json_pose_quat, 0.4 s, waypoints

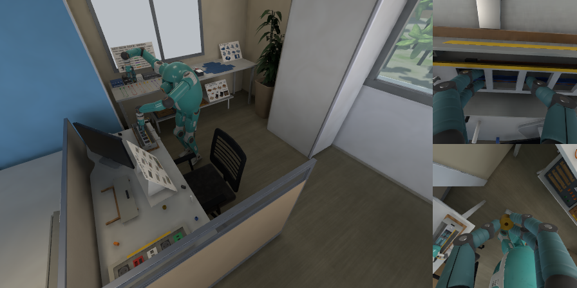R 279 -397 1100, 0 -1 -100, -86 -50 1, 13, tips 0 -15 145, 12 16 146, -12 15 146. L 534 48 787, 17 -5 -98, 27 96 0, 73, tips 0 46 145, 12 -44 147, -12 -44 147. Base. Camera 1046 1505 1815, -54 -52 -66, -67 74 -3
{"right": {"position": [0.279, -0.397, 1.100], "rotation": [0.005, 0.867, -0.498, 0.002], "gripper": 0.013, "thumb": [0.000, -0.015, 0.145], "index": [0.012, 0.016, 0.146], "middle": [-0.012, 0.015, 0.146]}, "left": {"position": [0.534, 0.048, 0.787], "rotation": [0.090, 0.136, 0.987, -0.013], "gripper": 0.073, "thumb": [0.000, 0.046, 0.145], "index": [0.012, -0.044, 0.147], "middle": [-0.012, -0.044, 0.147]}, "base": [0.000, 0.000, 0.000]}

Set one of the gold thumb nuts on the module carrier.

{"right": {"position": [0.354, -0.315, 1.025], "rotation": [0.005, 0.830, -0.558, 0.002], "gripper": 0.000, "thumb": [0.000, -0.001, 0.139], "index": [0.012, 0.004, 0.141], "middle": [-0.012, 0.006, 0.142]}, "left": {"position": [0.507, 0.076, 0.895], "rotation": [0.086, 0.236, 0.968, -0.008], "gripper": 0.074, "thumb": [0.000, 0.046, 0.146], "index": [0.012, -0.045, 0.147], "middle": [-0.012, -0.045, 0.147]}}
